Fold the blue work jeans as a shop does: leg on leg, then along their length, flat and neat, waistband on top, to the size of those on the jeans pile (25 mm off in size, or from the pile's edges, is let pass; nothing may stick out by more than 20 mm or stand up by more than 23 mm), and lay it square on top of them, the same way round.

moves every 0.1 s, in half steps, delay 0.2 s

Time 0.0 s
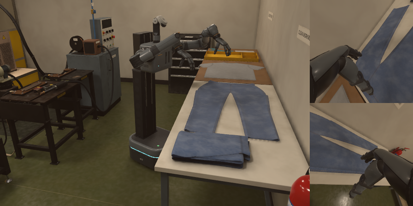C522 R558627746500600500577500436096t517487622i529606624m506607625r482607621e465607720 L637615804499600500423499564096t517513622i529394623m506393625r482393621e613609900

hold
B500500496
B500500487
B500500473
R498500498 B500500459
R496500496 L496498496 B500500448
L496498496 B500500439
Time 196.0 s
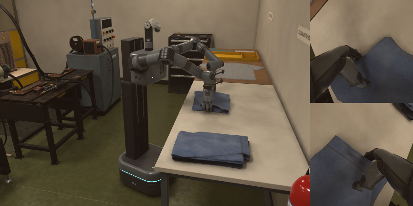C522 R593683686515585550476552418064t517508624i527589625m506589625r484587621e517586657 L612683752486585449477447418068t516496624i527412625m506411625r484413621e585597833

Ri500493500m500495500r500496500 L500506502i500507500m500505500r500504500
R498504498496500502500t500508498i499493499m500494499r501493500 L500504502502500500500t500488498i499508499m500507499r500506500e502494494
R498504498t500507498i499492499m500493499r501492500 L500504502504500500500t500491498i499509499m500508499r501508500
R500504498496500500500t500503500m500494500r501492500 L502502500504500498500t500493498i499508499m500508499r501508500
R500504498496500500500m500495500r501494500 L502502502504500498500t500497500m500506500r501508500
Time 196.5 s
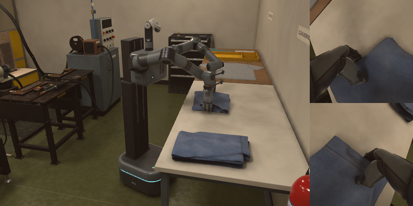C522 R593684685513587547475549416039t518525622i526579624m506581624r484580621e518586659 L612685753486587452476450416039t517477623i526423625m506420624r485421621e586597831

R500502498496500502500t500499501i500498500r500495500 L500502502504500498500t500500501m500504501r501507500
R500502498t500499500 L500504502i500501500r500503500
R498504498496500502500t499495500i500500501m500500501r500499500 L502504502504500498500t500502500r500499500
R498504498t499499500i500499500r500498500 L502504504t500504500i500499500m500499500r500497500
R500504498496500500500t499498500i500499500r500499500 L500502502504500498500t500502501i500499501m500501500r500499500
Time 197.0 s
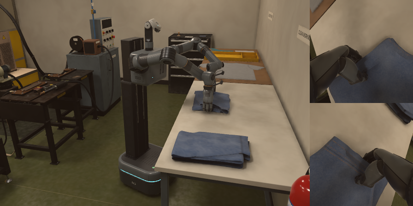C522 R593685684512589544475545414038t517522623i526576625m506577624r485574621e519586660 L612685754487589456475454415034t517477623i526427624m506426625r485428621e587597830

R498504498496500502500i500499500m500498500r500498500 L500502502t500499500m500501500r500503500
R498504498496500502500t500505500i500496500r500496500 L500504502504500500500t500493500i500503500m500502500r500505500
Rt501512498i499493499m500497499 L502504502t500489498i500506499m500504499
Rt501516497i499491499m500495499 Lr500503500
Rr500497500 Lt500495499r500503500
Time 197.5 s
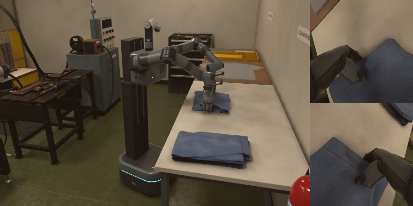C522 R592685684512591541475542413034t517523623i526572625m506575625r485571621e519586661 L613686755488590459475457413029t517474623i526429624m506428624r485431621e587597829

Rt501508499r500496500 Lt500499500i500501500r500503500
Rt500503500i500498500m500498500r500496500 Lt500501500i500499500r500503500
Ri500497500m500498500r500496499
Rm500498500
Rt500502500r500497500
Rt500501500i500498499r500497500 Lt500501501m500500501
Rt500501500
Rt500501500i500499500
R500502502504500498500t500499500i500499500r500499500 L500500500498500500500t500502500r500500499
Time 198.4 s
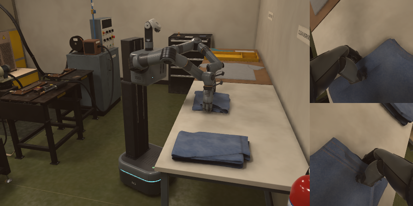C522 R592685684512591541475542413025t517528623i525568624m506570624r486566621e519586660 L613686755488590459475457413027t517473623i526430624m506430625r486434621e587597829

R500502502506500498500t500499500i500500501r500501500 L500500500494500502500t500502500i500501501m500501500r500497500
R500502502508500498500t500498500m500499500r500503500 L500502500492500502500i500502501
R502502502508500498500t500500501i500498500m500498501r500501499 L500502500492500502500t500499500i500501500m500503500r500499500
R502502502508500496500t500503500i500496499m500499500r500496499 L498502500492500502500t500498500i500502500m500501500r500504500
R502504502508500496500t501509498i499493498m500498499 L500502500492500504500t501492499i500505499m500503499r500506500
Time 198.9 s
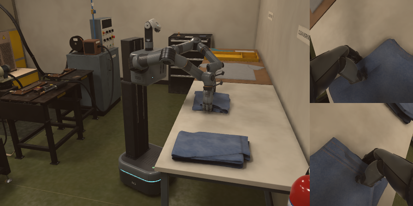C522 R592685684513588545475547415028t517525623i526569625m506570625r486568621e518587658 L613686755487588454475452416027t517474623i526431625m506431625r485431621e586597831

R500504502508500498500t501515496i499490497m500496498r500495500 L500502498492500504500t501487497i499508498m500504499
R500502500508500498500t501516496i499490498m500496499 L500502498492500504500t501486496i499508498m500505499
R500502500508500498500 L500502500492500502500t501488497i499507499m500504499r500503500
R500504502508500498500m500497500 L500502502492500502500i500505499m500503499
Rt502513496i499493498m500497499r500497500 L500502500t501491498i500505499r500503500
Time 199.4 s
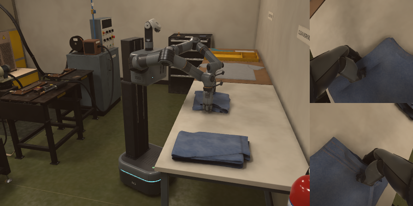C522 R593686684515584552476554419018t517531623i525563624m506567624r486564621e516588655 L613686754485584448477445420011t517465622i525437624m506436624r486437621e584597834

Rm500496499 Lt501493498m500503500r500503499
Lt501495499i500504499m500502500r500503499
Rm500497500 Lt501494498
Lt501490497i499506498m500503499r500502500
Rt501514496 Lr500502500
R502502502i499493498r500498499 L500500498i499507498
Lt501489497
L498500498r500502500
R500502504m500497499r500498500
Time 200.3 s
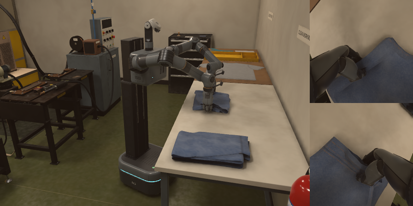C522 R593685684515583554477556420016t517531623i525563624m506565624r486562621e515588655 L612686754485583446477444421009t517464622i525439624m506439623r486440621e583597835

Li499507498m500503499
L500500498t501489496r500502499
hold
L500502498
Lr500502500
hold
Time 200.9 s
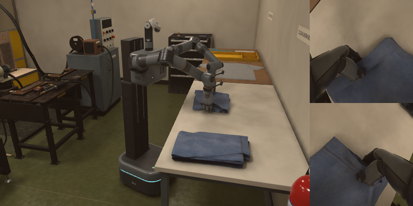C522 R593685684515583554477556420016t517531623i525562624m506565624r486562621e515588655 L612686754485583446477444421008t517463622i525438624m506439623r486441621e584597835

hold
R502498502 L500496498
R502492504 L500492498
R500488504 L500488498
R500486502 L498484498
R502482502 L498482496
R502480502i499492498 L498480496
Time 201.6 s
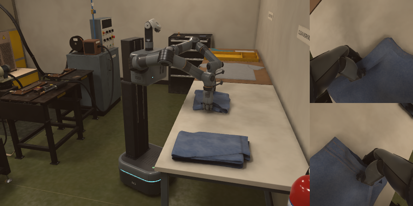C522 R593683685515583554477556420015t517532623i525563624m506565624r486562621e515587655 L612684754484583446477444421008t517463622i525439624m506439623r486441622e583596835

R500480502e496484504 L498478498
R500478504r500498500 L500478498
R500478504t502513496 L500480498
R500480502 L498482498
R500482502r500498499 L498482498
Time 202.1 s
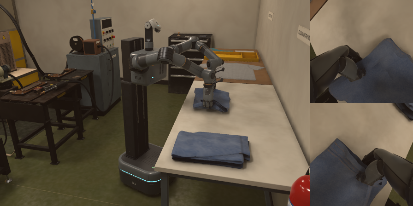C522 R593678686515583554477556420015t517532623i525562624m506565623r486562622e514584656 L612679753485583446477444421008t517463622i525439624m506439623r486441622e582595836

R500482502 L498482498
R500486502 L498486498
R500488500 L498488500
L500492500
L500496500
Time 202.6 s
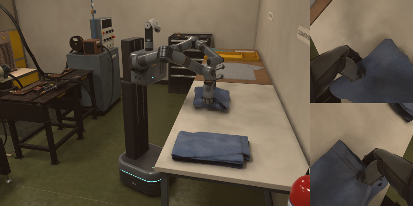C522 R593674686515583553477556420015t517532623i525563624m506565623r486561621e513582656 L612675752485583446477444421008t517463622i525439624m506439623r486441622e582594836

R498498500
hold
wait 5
R498490502 L498492500
R498484502 L498484500
R500478502 L498478500
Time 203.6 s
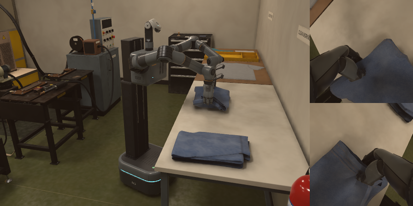C522 R593673687515583554477556420015t517532623i525563624m506565623r486561621e513582656 L612674752484583446477444421008t517463622i525439624m506439623r486441622e582594836

R500476502 L498476498502500500500
R500472502498500500500 L498474498
R500472502 L498472498
R500470502 L498468498
R500468502 L498468498
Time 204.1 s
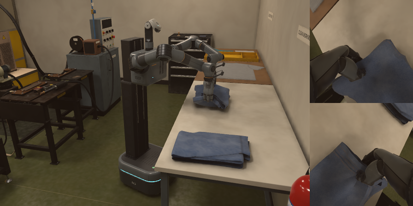C522 R594667687515584553477555420015t517532623i525563624m506565624r486561621e512579656 L612668751484583447477444420008t517463622i525439624m506439624r486441622e581592836

R500466504498500500500e496480508 L498468498502500500500
R500466502e496480508 L498468498
R498466502e496484504 L498468498502500498500
R498468502 L498468498
R498470502 L498468498
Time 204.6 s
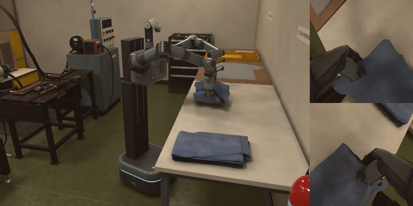C522 R594659688515584552476554419015t517532623i525563624m506565624r486561621e511575657 L612659751485584447477445420008t517463622i525439624m506439624r486441622e581591836

R500472502 L498470500
R500472502498498500500 L498474500
R500476502 L498476498502500500500
R498480502498500502500 L498480498
R498484500 L498484498
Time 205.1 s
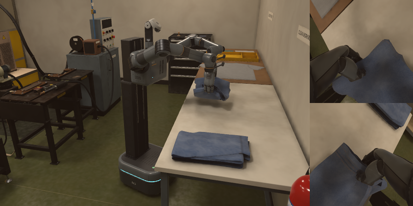C522 R594652689515584551477554419015t517532623i525563624m506565624r486561621e510573658 L611652750485584448477446419008t517463622i525439624m506439624r486441622e581589836

R500488500 L498490500
hold
hold
L500498502
hold
hold
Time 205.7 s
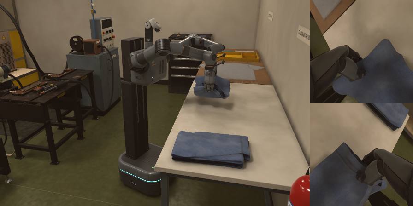C522 R594650689514585551477553418015t517533623i525563624m506565624r486561621e510572658 L611651750485584448477446419008t517463622i525439624m506439624r486441622e581589836

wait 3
R498496498 L498496500500498500500
R496496494500498500500 L494496498
R499494488500496500500 L490494493500496500500
R499494484500494500500 L485492489500492500500
R501492478500490498500 L481492485500490500500
R502490474500488498500 L477490483500490500500
